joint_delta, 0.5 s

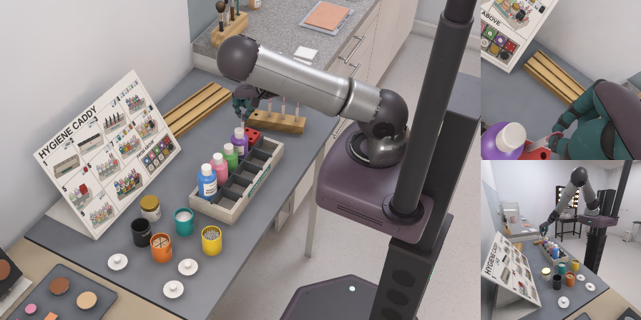R joints -24 67 -54 121 140 55 -117, 499 -137 160, 9 -3 -100, 99 -12 9, 0, tips 15 40 124, 16 56 126, 7 45 63, -10 43 56, -22 41 51. Torso joints 817. Base. Camera -170 1067 1357, 35 -61 -71, -87 -49 0

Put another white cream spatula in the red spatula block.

R584437430496341576492508t500490500i499507500m500498508r500497507l500499505 B500500500
